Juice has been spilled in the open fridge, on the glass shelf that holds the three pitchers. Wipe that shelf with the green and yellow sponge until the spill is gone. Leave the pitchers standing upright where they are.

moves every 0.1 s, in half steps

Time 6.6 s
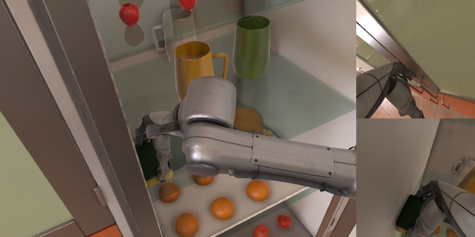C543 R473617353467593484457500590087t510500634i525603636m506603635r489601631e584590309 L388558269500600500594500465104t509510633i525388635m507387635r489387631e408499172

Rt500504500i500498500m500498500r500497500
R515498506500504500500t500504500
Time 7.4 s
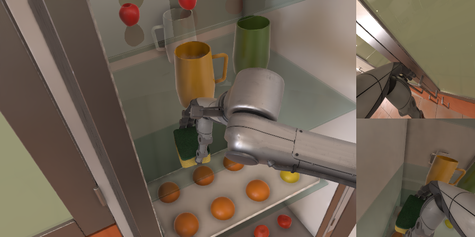C543 R499618365463593493482500598083t511501634i525600635m506600635r489597631e596587300 L388558269500600500594500465104t509510633i525388635m507387635r489387631e408499172

R598498544500532498500m500498500
R591500542500528500500t500503500r500497500
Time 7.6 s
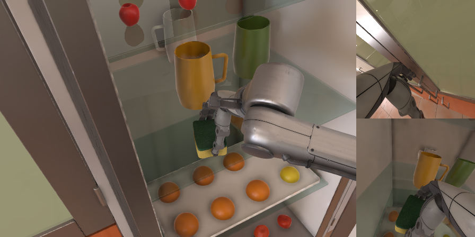C543 R509618371463593497494500600083t511501633i525600635m506600635r489597631e600586296 L388558269500600500594500465104t509510633i525388635m507387635r489387631e408499172

R577500539500522500500i500499500
R563498536500518498500
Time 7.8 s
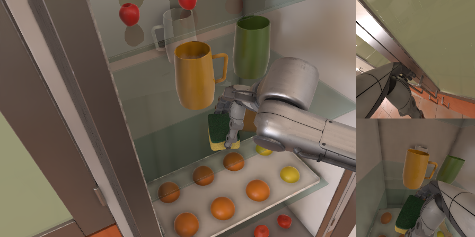C543 R515618374462593499499500600083t510501633i525600635m506600635r489596631e603585294 L388558269500600500594500465104t509510633i525388635m507387635r489387631e408499172

R554498533500514498500
R547498534502510499500e515486506
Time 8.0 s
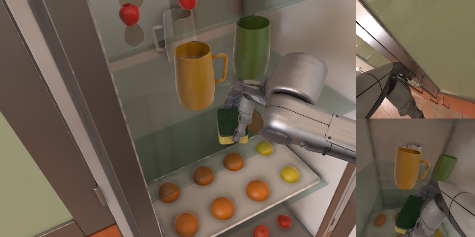C543 R522618379463593502505501600083t511501633i525600635m506600635r489596631e605584294 L388558269500600500594500465104t509510633i525388635m507387635r489387631e408499172

R544498537502508500500
R543498535
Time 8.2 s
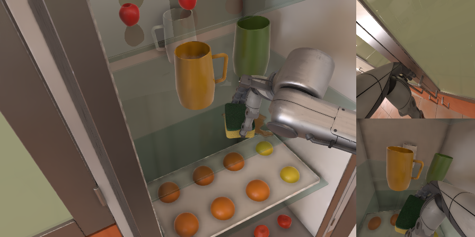C543 R526618383463593503508500600083t511501633i525600635m506600635r489596631e607582294 L388558269500600500594500465104t509510633i525388635m507387635r489387631e408499172

R539498528500502500500
R540498512
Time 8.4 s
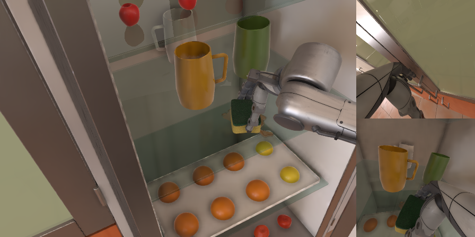C543 R530618386463593503508500600083t511501633i525600635m506600635r489596631e609581295 L388558269500600500594500465104t509510633i525388635m507387635r489387631e408499172

R544498490
R540496471
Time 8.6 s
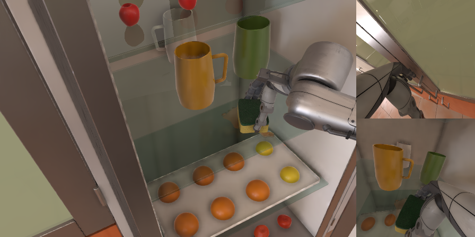C543 R535618384463593503508500600083t511501633i525600635m506600635r489596631e612579293 L388558269500600500594500465104t509510633i525388635m507387635r489387631e408499172

R531496458
R507498461
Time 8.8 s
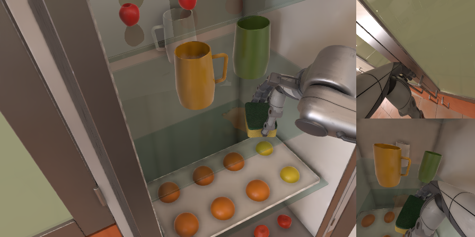C543 R538618380463593503508500600083t511501633i525600635m506600635r489596631e614578289 L388558269500600500594500465104t509510633i525388635m507387635r489387631e408499172

R478500472
R454500493
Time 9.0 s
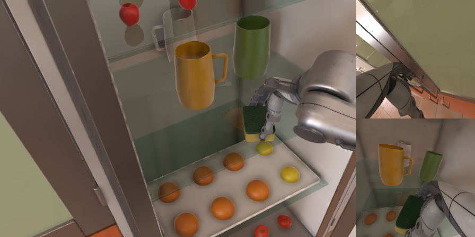C543 R534618378463593503509500600083t511501633i525600635m506600635r489596631e613579287 L388558269500600500594500465104t509510633i525388635m507387635r489387631e408499172

R446500512e462522538
R445498530e459516552
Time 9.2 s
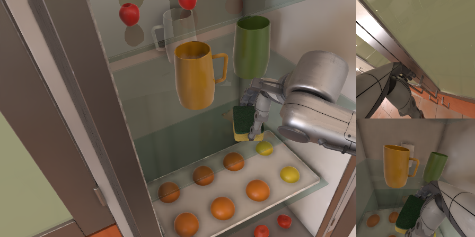C543 R528618380463593503509500600083t511501633i525600635m506599635r489596631e610582290 L388558269500600500594500465104t509510633i525388635m507387635r489387631e408499172

R450496544e455512557
R471498544e467506550
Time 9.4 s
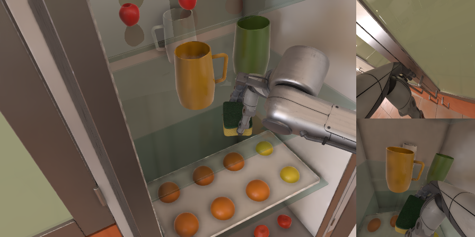C543 R523618385463593503508500600083t511501633i525600635m506599635r489596631e605583296 L388558269500600500594500465104t509510633i525388635m507387635r489387631e408499172

R502498535e491496531
R531496524e512486511
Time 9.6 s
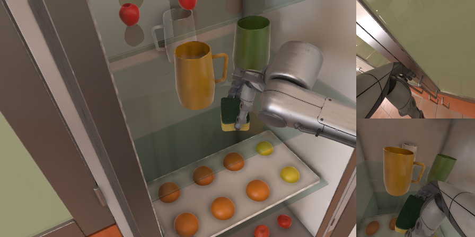C543 R523618388463593503508501600083t511501633i525600635m506599635r489596631e604583299 L388558269500600500594500465104t509510633i525388635m507387635r489387631e408499172

R552496517e527480498
R562498498e538478480 L503498497
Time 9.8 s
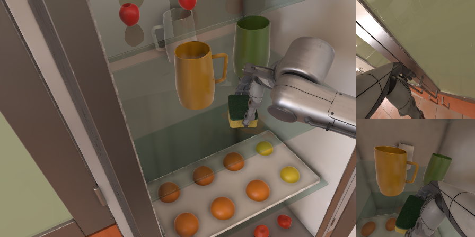C543 R530618390463593503508500600083t511501633i525600635m506599635r489596631e607580299 L388558269500600500594500465104t509510633i525388635m507387635r489387631e408499172

R570498476e547478460
R565498454e547482443
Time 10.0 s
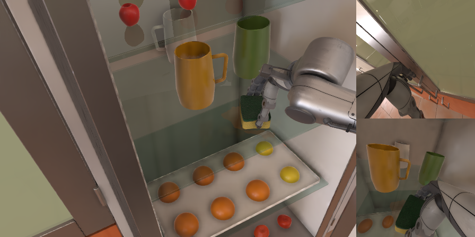C543 R537618387463593503508500600083t511501633i525600635m506599635r489596631e612578295 L388558269500600500594500465104t509510633i525388635m507387635r489387631e408499172

R546498439e535490439
R513498439e514502450
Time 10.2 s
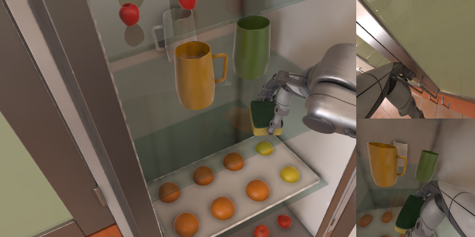C543 R541618381463593503509500600083t511501633i525600635m506599635r489596631e616577288 L388558269500600500594500465104t509510633i525388635m507387635r489387631e408499172

R477498451e490516473
R446500460500498500500e472526495
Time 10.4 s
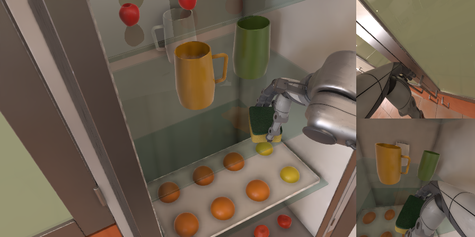C543 R538618376463593503509500600083t511501633i525600635m506599635r489596631e616578284 L388558269500600500594500465104t509510633i525388635m507387635r489387631e408499172

R421500462500492500500
R404498463500486500500
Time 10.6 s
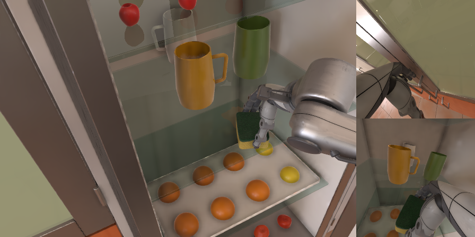C543 R528618372463593502505500600083t511501633i525600635m506599635r489596631e612581285 L388558269500600500594500465104t509510633i525388635m507387635r489387631e408499172

R398498463500480500500
R396498463500474500500
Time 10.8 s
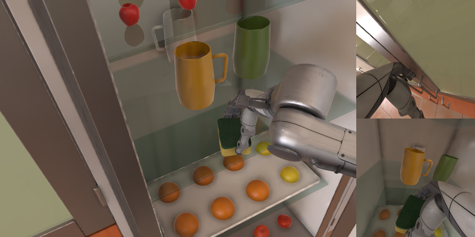C543 R517618368463593500497499600083t511501633i525600635m506599635r489596631e607585287 L388558269500600500594500465104t509510633i525388635m507387635r489387631e408499172

R396498463500470500500
R395498465498468501500e458508554
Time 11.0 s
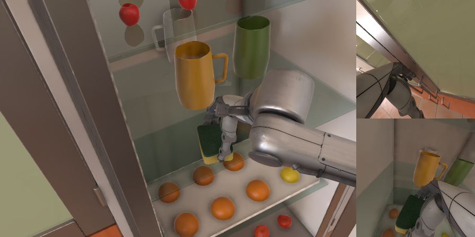C543 R506618364464593495486499599083t511501633i525600635m506599635r489596631e602587292 L388558269500600500594500465104t509510633i525388635m507387635r489387631e408499172

R395498465498466501500e457506560
R399496467500468502500e452506556
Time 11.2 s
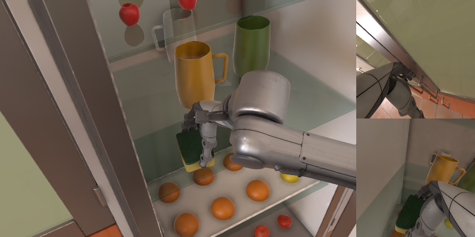C543 R495618361465593490474500596083t511501633i525600635m506599635r489596631e598587298 L388558269500600500594500465104t509510633i525388635m507387635r489387631e408499172

R403496466500470502500
R417496470500474500500
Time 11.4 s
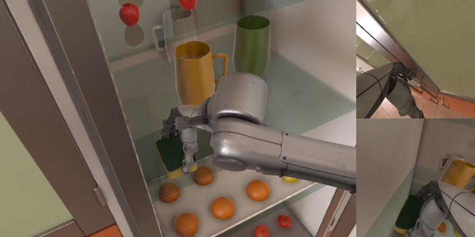C543 R485618357466593487464500593083t511501633i525600635m506599635r489596631e593588303 L388558269500600500594500465104t509510633i525388635m507387635r489387631e408499172

R432494475500480500500
R455492483500488502500
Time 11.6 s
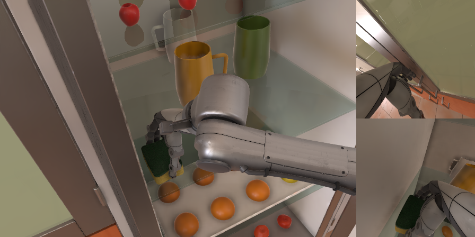C543 R478618355467593485458500591083t511501633i525600635m506599635r489596631e588589307 L388558269500600500594500465104t509510633i525388635m507387635r489387631e408499172

R480494491
hold
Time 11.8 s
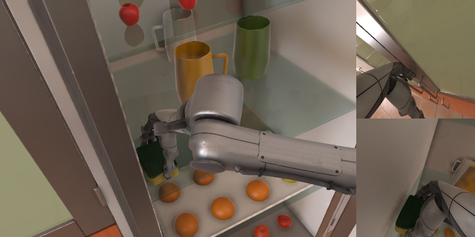C543 R477617355467593484457500590083t511501633i525600635m506599635r489596631e586589308 L388558269500600500594500465104t509510633i525388635m506387635r489387631e408499172

hold
hold
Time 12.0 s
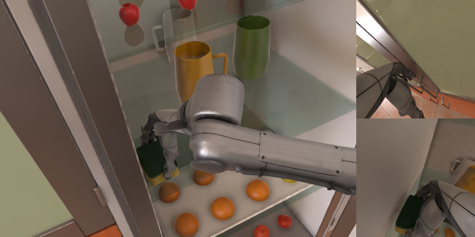C543 R477617354467593484457500590083t511501633i525600635m506599635r489596631e586589308 L388558269500600500594500465104t509510633i525388635m507387635r489387631e408499172

Rt500502501i500500501m500500501r500499501
Rt499497501i500505501m500505501r500506501
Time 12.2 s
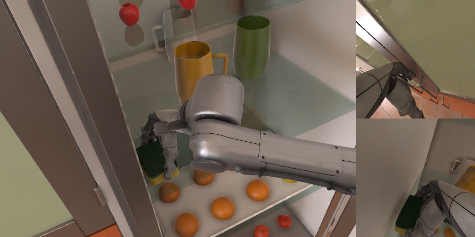C543 R477617354467593484457500590085t510500634i525601636m507600636r489597631e586589308 L388558269500600500594500465104t509510633i525388635m507387635r489387631e408499172

Rt499491500i500509500m500511500r500511500
Rt499491499i500510499m500512499r500512500
